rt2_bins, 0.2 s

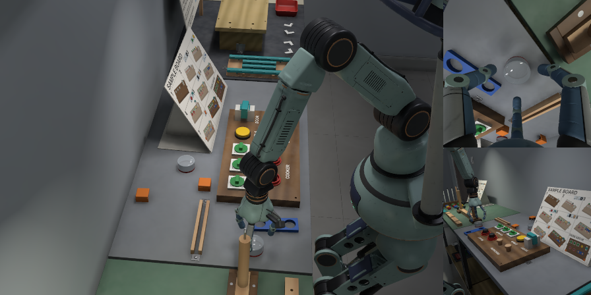R 350 230 815, 0 0 -100, 95 31 0, 80, tips 0 -48 146, 41 24 147, -42 24 147. Base. Camera 331 1241 1982, 8 -76 -64, -99 -11 0

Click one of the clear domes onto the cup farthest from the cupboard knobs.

0 128 128 114 128 128 128 128 128 132 128 125 126 128 132 126 128 128 128 128
